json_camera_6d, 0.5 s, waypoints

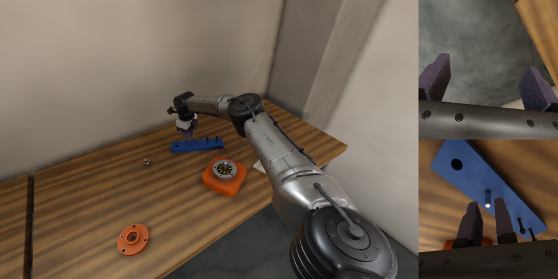R -97 -20 919, 0 76 65, 44 -58 68, 20. L -366 320 176, 0 76 65, 26 -62 74, 94. Base. Head -75 40. Camera 1516, 0 -76 -65
{"right": {"position": [-0.097, -0.020, 0.919], "rotation": [-0.897, -0.284, 0.339, 0.442, -0.580, 0.685], "gripper": 0.020}, "left": {"position": [-0.366, 0.320, 0.176], "rotation": [-0.966, -0.167, 0.198, 0.259, -0.624, 0.738], "gripper": 0.094}, "base": [0.000, 0.000, 0.000], "head": [-1.308, 0.702]}

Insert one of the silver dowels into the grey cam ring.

{"right": {"position": [-0.098, -0.003, 0.933], "rotation": [-0.897, -0.285, 0.338, 0.442, -0.579, 0.685], "gripper": 0.020}, "left": {"position": [-0.366, 0.320, 0.176], "rotation": [-0.966, -0.167, 0.198, 0.259, -0.624, 0.738], "gripper": 0.094}, "base": [0.000, 0.000, 0.000], "head": [-1.308, 0.702]}
